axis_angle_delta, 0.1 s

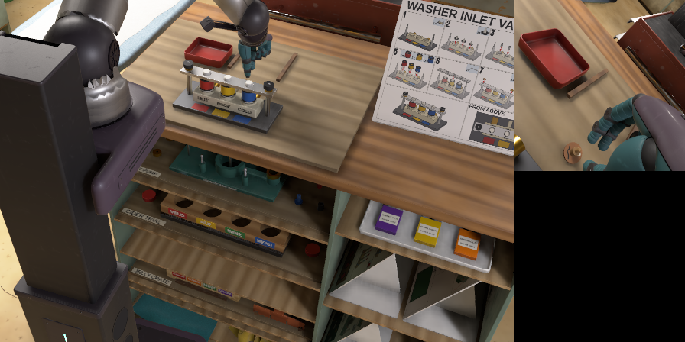R 590 -117 958, 0 -1 -100, 97 22 0, 18, tips 15 30 125, 24 64 126, 6 63 125, -10 40 67, -22 39 60. Base. Camera -692 -507 1856, 70 20 -68, 29 -96 3

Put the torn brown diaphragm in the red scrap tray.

position: 0.7 0.7 -1.1; rotation: 0.05 0.01 1.00 14.0; gripper: 1.8; thumb: 0.0 0.0 0.1; index: 0.0 -0.1 -0.1; middle: 0.0 0.0 0.0; ring: 0.0 0.0 0.0; little: 0.0 0.0 0.0
base: 0.0 0.0 0.0
